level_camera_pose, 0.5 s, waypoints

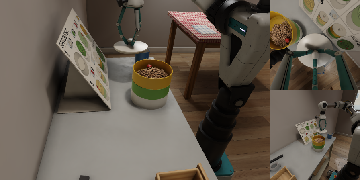R 1 312 788, 0 100 0, -41 0 91, 16, tips 0 -13 198, 13 7 199, -13 8 199. Camera 1336, 4 58 81, 100 -6 0
R500578447500600500459500591016t500500500i500500500m500500500

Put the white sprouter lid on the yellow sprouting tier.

R516570425504600504459498591001t500515495i477487490m523487490
